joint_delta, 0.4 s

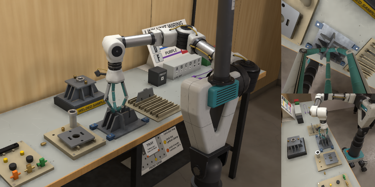R joints 102 15 -95 87 -82 88 -24, 496 76 86, -2 0 -100, 10 -99 0, 2, tips 0 -12 199, 5 3 197, -5 3 198. Torso joints 305. Base. Camera -667 916 868, 69 -58 -44, -64 -77 2

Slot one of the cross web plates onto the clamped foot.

R498502499502498498501513t500522491i492485494m509485493
